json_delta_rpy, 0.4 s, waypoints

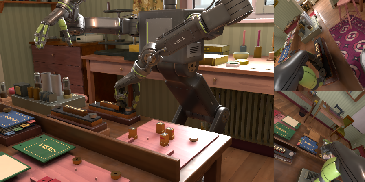R 562 -104 289, 0 0 -100, 100 0 0, 96, tips 15 -12 123, 21 106 124, 4 106 125, -13 107 122, -28 104 102. L 412 137 61, 0 0 -100, -31 95 0, 26, tips 15 -27 124, 24 -67 125, 7 -68 125, -10 -40 66, -22 -39 60. Base. Camera 1054 902 375, -65 -72 -25, -74 67 -3

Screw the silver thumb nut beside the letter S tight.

{"right": {"position": {"x": 0.2, "y": -0.4, "z": 0.0}, "rotation": {"roll": 0.0, "pitch": -0.1, "yaw": 0.0}}, "left": {"position": {"x": -1.9, "y": -0.7, "z": -0.5}, "rotation": {"roll": 0.3, "pitch": 0.4, "yaw": 25.4}, "thumb": {"thumb_x": -0.4, "thumb_y": 0.4, "thumb_z": 0.0}, "middle": {"middle_x": 0.0, "middle_y": 0.3, "middle_z": -0.1}, "ring": {"ring_x": 0.0, "ring_y": 0.0, "ring_z": 0.1}, "little": {"little_x": 0.0, "little_y": -0.1, "little_z": -0.2}}, "base": {"forward": -0.1, "left": 0.2, "turn_left": 0.0}}
